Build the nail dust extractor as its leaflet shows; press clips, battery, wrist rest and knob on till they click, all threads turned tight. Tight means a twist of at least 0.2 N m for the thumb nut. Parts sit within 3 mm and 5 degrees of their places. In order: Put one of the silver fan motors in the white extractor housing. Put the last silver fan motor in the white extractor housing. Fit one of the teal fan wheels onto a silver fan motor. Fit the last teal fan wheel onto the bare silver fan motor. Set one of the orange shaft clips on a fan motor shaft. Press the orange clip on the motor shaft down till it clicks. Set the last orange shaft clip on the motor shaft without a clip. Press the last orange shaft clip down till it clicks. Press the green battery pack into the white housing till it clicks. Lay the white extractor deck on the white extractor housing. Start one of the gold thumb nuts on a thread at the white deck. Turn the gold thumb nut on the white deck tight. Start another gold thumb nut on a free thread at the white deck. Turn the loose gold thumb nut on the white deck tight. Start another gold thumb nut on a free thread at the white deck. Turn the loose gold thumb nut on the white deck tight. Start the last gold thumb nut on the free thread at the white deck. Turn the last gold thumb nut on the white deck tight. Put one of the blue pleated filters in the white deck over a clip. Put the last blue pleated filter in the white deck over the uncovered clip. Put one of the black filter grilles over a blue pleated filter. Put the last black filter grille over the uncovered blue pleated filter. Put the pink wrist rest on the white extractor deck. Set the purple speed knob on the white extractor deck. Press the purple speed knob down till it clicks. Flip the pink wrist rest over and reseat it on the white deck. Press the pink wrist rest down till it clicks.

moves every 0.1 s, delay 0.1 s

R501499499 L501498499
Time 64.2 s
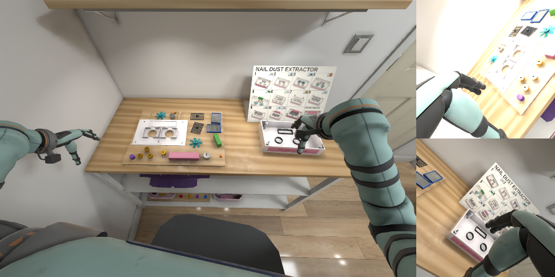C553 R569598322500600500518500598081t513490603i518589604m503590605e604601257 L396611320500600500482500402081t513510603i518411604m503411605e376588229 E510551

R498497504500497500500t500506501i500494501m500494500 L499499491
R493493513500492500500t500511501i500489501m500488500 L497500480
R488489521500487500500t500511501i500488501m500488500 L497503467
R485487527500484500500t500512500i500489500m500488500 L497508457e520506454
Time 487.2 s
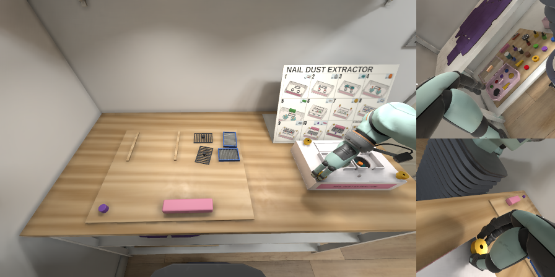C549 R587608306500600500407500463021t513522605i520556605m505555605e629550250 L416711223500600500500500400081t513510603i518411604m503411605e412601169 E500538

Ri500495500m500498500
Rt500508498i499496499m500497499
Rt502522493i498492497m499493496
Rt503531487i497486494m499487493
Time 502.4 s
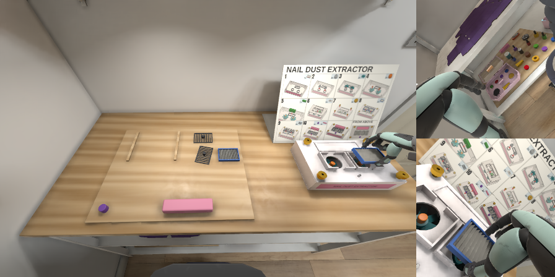C549 R630602320499600499500501600034t513508605i512571605m505538553e629526231 L416710223500600500500500400081t513510603i518411604m503411605e412601169 E500538

R498506500492500505500
R499506499497500502500
R501502499
R502499499
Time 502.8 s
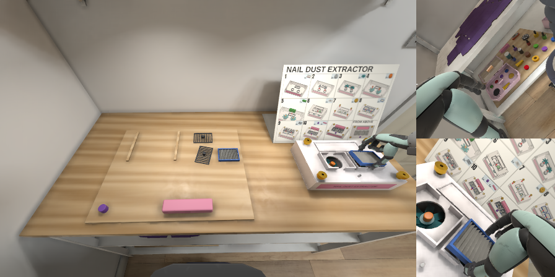C549 R629605320493599489500511599034t513508605i512571605m505538553e630531234 L416710223500600500500500400081t513510603i518411604m503411605e412601169 E500538

R500499499500500498500
R499500500500500497500
R498499501500500496500
R498499501501500496500
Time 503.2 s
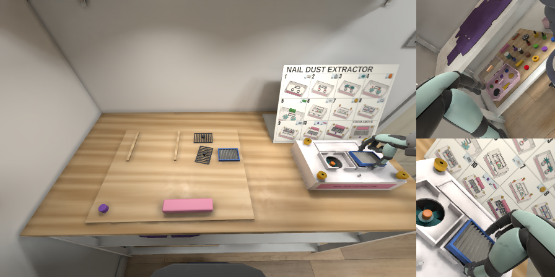C549 R630605320496599489500511599034t513508605i513571605m505538553e631532234 L416710223500600500500500400081t513510603i518411604m503411605e412601169 E500538

R498500500504499497500
R498502498507499498500
R499504497507500499500
R499505498506500500500
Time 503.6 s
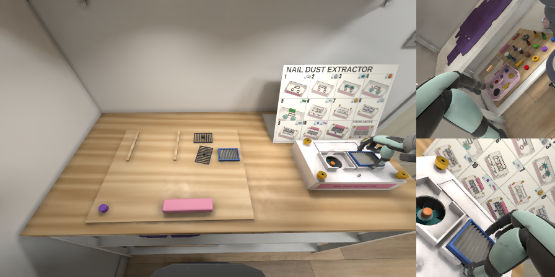C548 R629607321500600496500504600034t513507605i512570605m505538553e631531234 L416710223500600500500500400081t513510603i518411604m503411605e412601169 E500538

R499504499
R499503498
hold
hold
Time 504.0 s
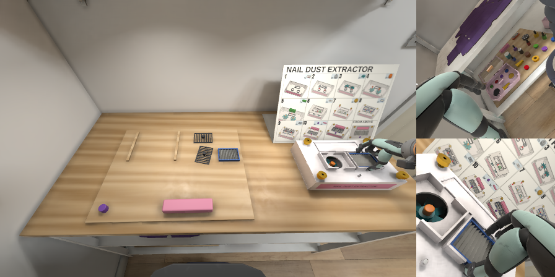C549 R629609320500600500500500600034t513507605i512570605m505538553e630530233 L416710223500600500500500400081t513510603i518411604m503411605e412601169 E500538

hold
Rt501509500i501492500
Rt499500500i500499500
Rt500499500i500501500
Rt500498500i500501500
Rt500498500i500502500
Rt500498500i500503500
Rt500495500i500506500m500499503
Rm500499506
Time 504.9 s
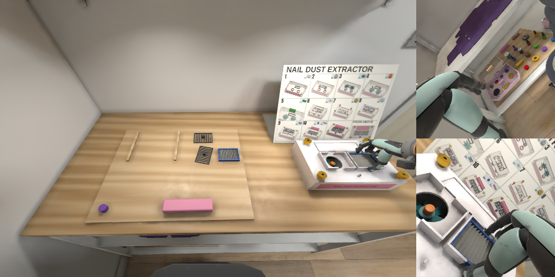C549 R629609320500600500500500600039t513504605i512573605m505538553e630530233 L416710223500600500500500400081t513510603i518411604m503411605e412601169 E500538

Rt500497500m500499506
Rm500500505
Rm500500504
R499497500
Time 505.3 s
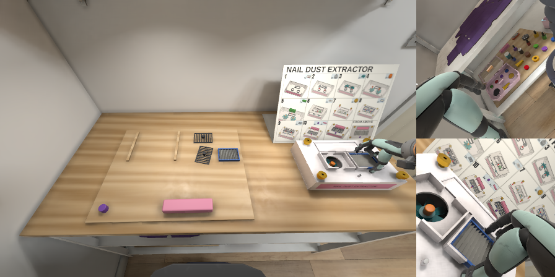C549 R629609320500600500500500600045t513500605i512578605m505536559e630530233 L416710223500600500500500400081t513510603i518411604m503411605e412601169 E500538

R499495500
R499493500
R499491499
R500489499
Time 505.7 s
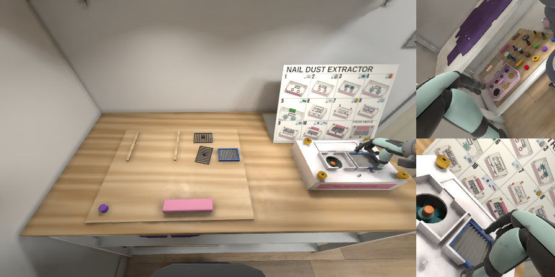C549 R629608320500600500500500600045t513500605i512578605m505536562e630530233 L416710223500600500500500400081t513510603i518411604m503411605e412601169 E500538

R498486499
R496482500
R486479501
R472480503
